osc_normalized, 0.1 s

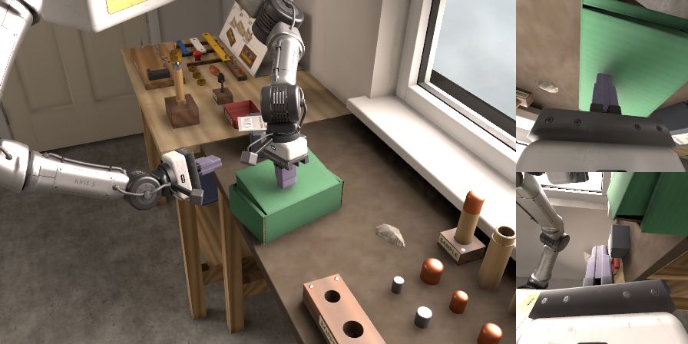R 389 -155 120, 41 91 0, 24 -11 -97, 0. L 552 -116 107, 13 -6 -99, -90 41 -14, 0. Base. Camera 952 -883 738, -43 70 -58, 86 52 -1

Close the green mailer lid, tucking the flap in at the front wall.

[-0.002, 0.001, -0.001, 0.000, 0.000, 0.000, 0.94, -0.054, 0.057, 0.004, 0.000, 0.000, 0.000, 0.96, 0.000, 0.000, 0.000]
